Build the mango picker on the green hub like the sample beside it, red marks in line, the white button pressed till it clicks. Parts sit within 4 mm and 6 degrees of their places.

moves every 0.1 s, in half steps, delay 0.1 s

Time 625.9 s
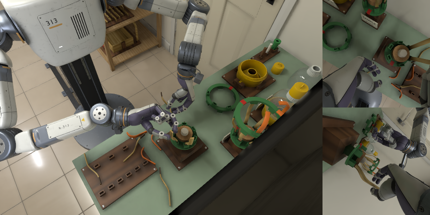C557 R507656326574500432568498574017t515531624i524563625m507563625r490541562l479540556e377663319 L510678362434565463429430502016t515469624i524437625m507437625r490460566l478461559e536646461

Rr500500502
Rr500500502
R498500504r500500502l500500502
R493500507
R486494512
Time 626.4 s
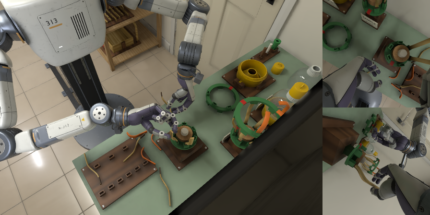C557 R507656327574500432568498574016t515531625i524562625m507563625r490541566l478540559e376664319 L510678362434565463429430502016t515469624i524437625m507437625r490460566l478461559e536646461

R482484516l501499501
R475466519504500499500
R471448521510500497500
R467424522517502494500
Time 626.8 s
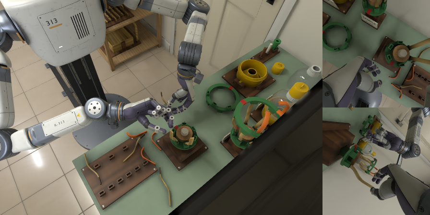C557 R503651330574501432568497574016t515531625i524562625m507563625r490541566l479539560e375662319 L510678362434565463429430502016t515469624i524437625m507437625r490460566l478461559e536646461

R463406521523504491500
R457396521530506490500
R453390520532506488500 L498500500
R452398514532506488500 L495500495500502498500
